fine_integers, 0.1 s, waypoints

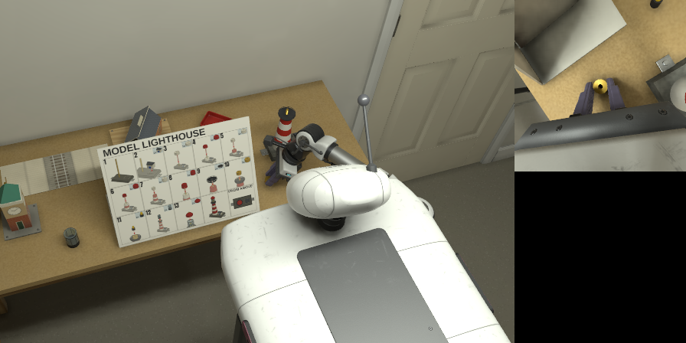R 655 -113 21, 16 40 -90, 93 -37 0, 25. Base. Camera -363 426 1548, 55 -27 -79, -35 -94 7
65508,-11344,2060,-23579,-15932,-5261,2487,0,0,0

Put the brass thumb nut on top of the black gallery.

65403,-14504,10060,-23583,-15937,-5261,1367,-2,-29,0
